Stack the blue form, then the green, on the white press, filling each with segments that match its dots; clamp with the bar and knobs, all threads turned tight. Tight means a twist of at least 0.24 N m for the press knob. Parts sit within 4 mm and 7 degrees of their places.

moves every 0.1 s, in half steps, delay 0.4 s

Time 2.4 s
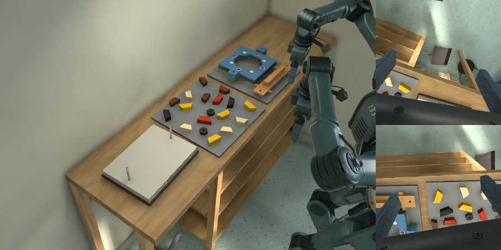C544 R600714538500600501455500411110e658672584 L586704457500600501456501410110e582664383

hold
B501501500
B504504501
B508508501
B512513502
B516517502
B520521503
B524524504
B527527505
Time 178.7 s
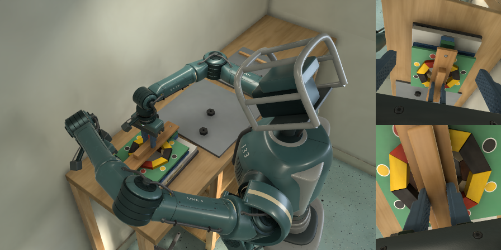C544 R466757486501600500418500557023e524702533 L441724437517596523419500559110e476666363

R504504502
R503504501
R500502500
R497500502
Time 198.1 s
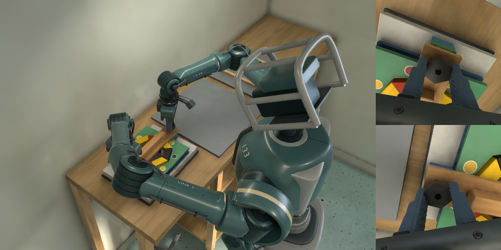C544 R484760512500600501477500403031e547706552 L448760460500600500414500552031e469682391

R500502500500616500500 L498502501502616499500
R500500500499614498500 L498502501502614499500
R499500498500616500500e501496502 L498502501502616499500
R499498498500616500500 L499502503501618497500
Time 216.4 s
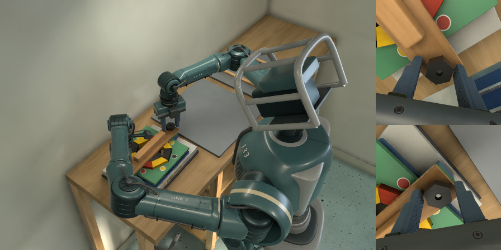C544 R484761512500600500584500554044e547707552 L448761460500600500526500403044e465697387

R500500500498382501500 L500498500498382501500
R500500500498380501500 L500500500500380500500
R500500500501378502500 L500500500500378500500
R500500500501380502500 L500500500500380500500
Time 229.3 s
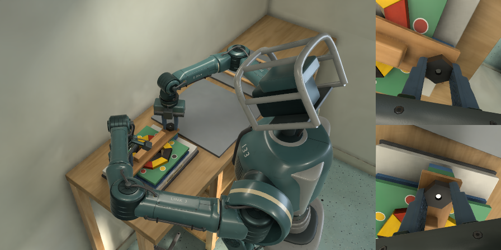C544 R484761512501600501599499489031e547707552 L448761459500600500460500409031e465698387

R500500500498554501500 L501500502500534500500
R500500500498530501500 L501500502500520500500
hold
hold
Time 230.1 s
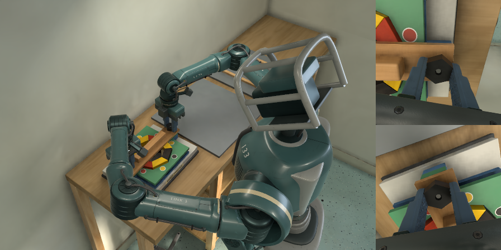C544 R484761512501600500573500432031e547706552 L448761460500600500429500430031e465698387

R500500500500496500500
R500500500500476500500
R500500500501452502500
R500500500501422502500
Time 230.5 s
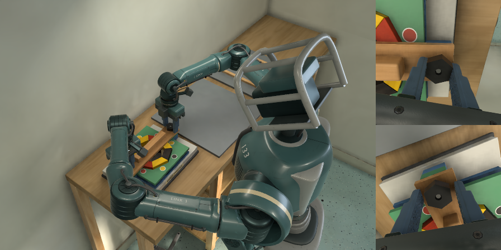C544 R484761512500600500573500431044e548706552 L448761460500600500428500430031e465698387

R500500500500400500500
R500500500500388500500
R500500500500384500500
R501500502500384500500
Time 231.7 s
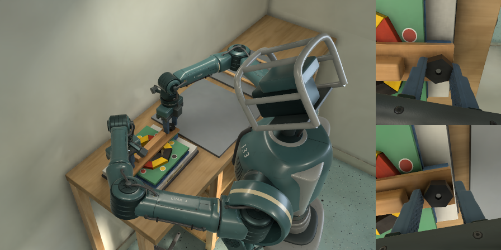C544 R484761512500600500545500589044e548707552 L448761460500600500428500431031e465698387

R500500500500500500461
hold
R500500500500502500500
R500500500500514500500
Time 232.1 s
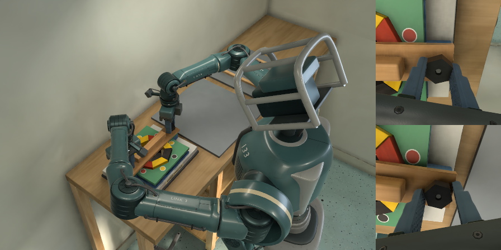C544 R484761512500600500523500597034e547706552 L448761460500600500428500431031e465698387

R500500500500528500500
R500500500500538500500
R500500500500536500500
R500500500500524500500
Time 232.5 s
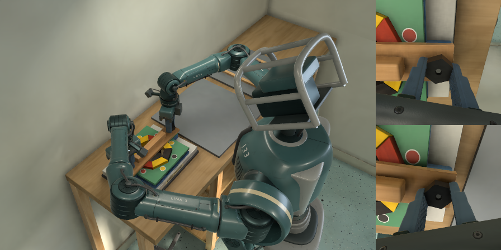C544 R484761512500600500524500597031e547706552 L448761460500600500428500431031e465698387

hold
hold
R500500500500502500521 L501500502500502500521
hold
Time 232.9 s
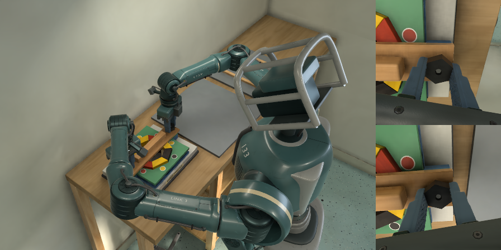C544 R484761512500600500545500589031e547707552 L448761460500600500428500431031e465698387

hold
hold
hold
hold
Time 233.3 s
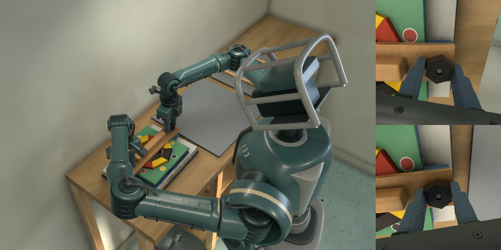C544 R484761512500600500547500588038e547707552 L448761460500600500427500431040e465698387

R500498500 L500498500
R500486500 L500484500
R500468500 L500466500
R502436499 L500436500
R502408499 L499410498
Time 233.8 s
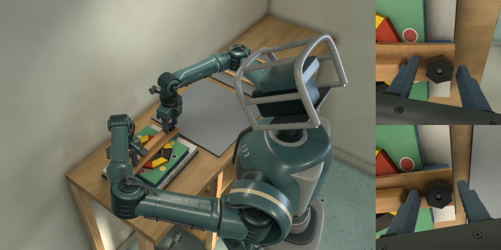C544 R484761512500600500548500588052e547707552 L448761460500600500427500431052e465698387

R500396500 L500396500
R500398500 L500398500
R500424500e498460494 L500424500
R500452500 L500452500
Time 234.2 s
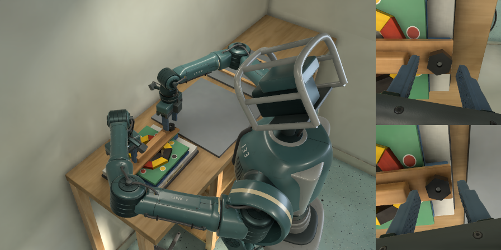C544 R484754512500600500548500588052e547704552 L448754460500600500427500431052e465695387

R500478500 L500478500
hold
hold
R500500500
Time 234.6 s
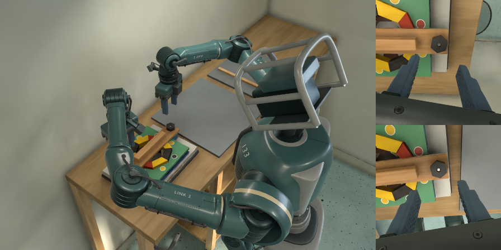C544 R484734512500600500548500588052e546695550 L448734460500600500427500431052e467686387

hold
hold
hold
hold
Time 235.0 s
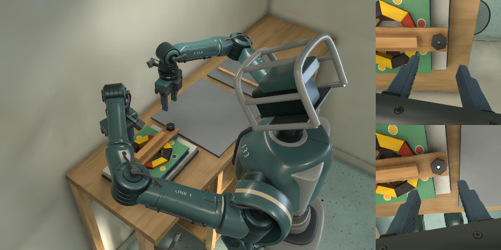C544 R484731512500600500548500588052e546693550 L448731460500600500427500431052e468685388

hold
hold
hold
hold
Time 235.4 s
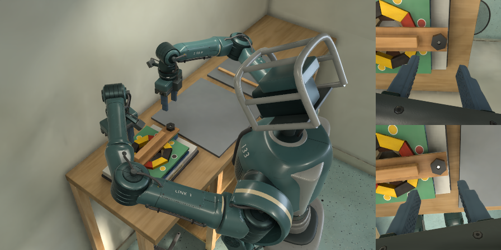C544 R484731512500600500548500588052e546693550 L448731460500600500427500431052e468685388

hold
hold
hold
hold
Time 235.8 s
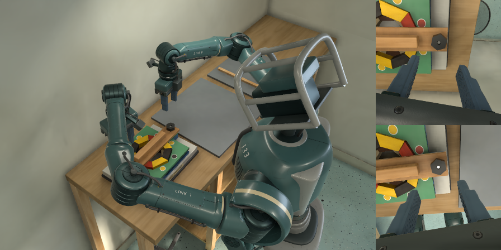C544 R484731512500600500548500588052e546693550 L448731460500600500427500431052e468685388

done
